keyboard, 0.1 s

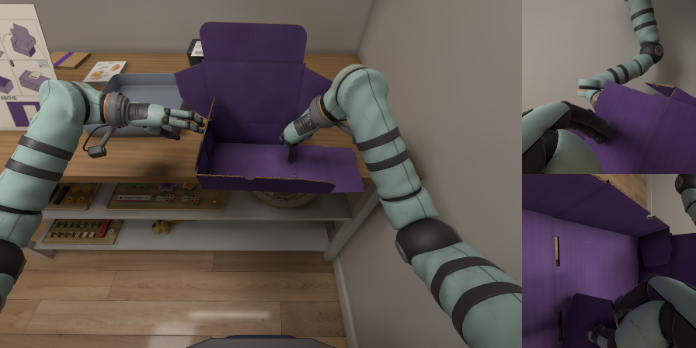R 76 393 405, -3 84 55, -93 18 -32, 0, tips 20 35 103, 17 44 105, 4 35 102. L -160 333 370, 57 76 31, -82 53 21, 66, tips 12 0 104, 18 -77 105, 3 -79 105. Base. Head 0 40. Camera 1285, 0 79 61, 100 0 0

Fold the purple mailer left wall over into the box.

L> d8 f8 w3 i1
